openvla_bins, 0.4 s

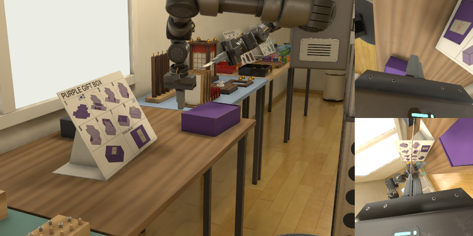R 158 -236 1801, -72 46 -52, 37 89 28, 0. L 13 -45 1614, 4 92 40, -94 -10 33, 0. Base. Camera 546, 0 -96 -27

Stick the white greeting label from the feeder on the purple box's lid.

127 129 127 128 126 128 0 128 129 126 128 128 128 1 120 128 122
